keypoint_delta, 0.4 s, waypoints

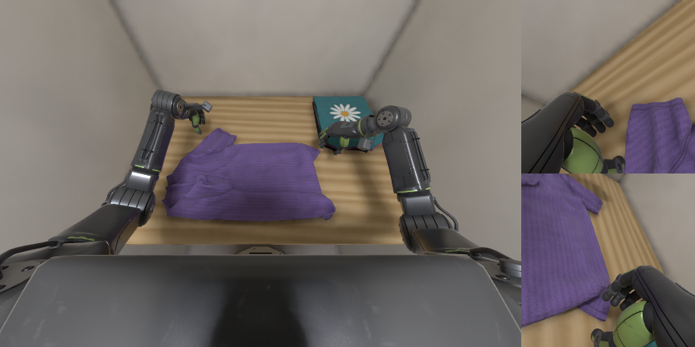R 263 526 413, 0 100 0, -76 0 65, 41, tips 15 19 125, 21 75 125, 4 75 125, -13 75 121, -28 77 109. L -247 524 524, 0 100 1, 0 1 -100, 42, tips 15 -18 124, 21 -75 125, 4 -75 125, -13 -76 122, -28 -78 109. Base. Head 0 60. Camera 647, 0 87 50, 100 0 0

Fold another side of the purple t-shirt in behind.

R490530530486500498514500502t500504499i500497499m500499500r500498500l500498500 L510530530500500496500500504t500500500i500500500m500500500r500500500l500500500 B499500500 E499500
